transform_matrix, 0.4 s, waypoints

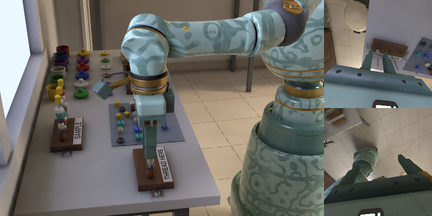R 334 -306 276, 0 0 -100, 0 -100 0, 110. L 511 616 86, 1 0 -100, 12 -99 0, 28. Camera 501 1329 520, -2 -90 -44, -100 2 -1
right matrix: 1.000 -0.002 0.000 0.334 -0.002 -1.000 0.000 -0.306 0.000 0.000 -1.000 0.276; gripper: 0.110
left matrix: 0.993 0.121 0.005 0.511 0.121 -0.993 0.002 0.616 0.006 -0.002 -1.000 0.086; gripper: 0.028

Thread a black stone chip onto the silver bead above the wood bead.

right matrix: 1.000 -0.002 0.000 0.334 -0.002 -1.000 0.000 -0.307 0.000 0.000 -1.000 0.276
left matrix: 0.993 0.120 0.007 0.518 0.120 -0.993 0.003 0.596 0.008 -0.002 -1.000 0.171
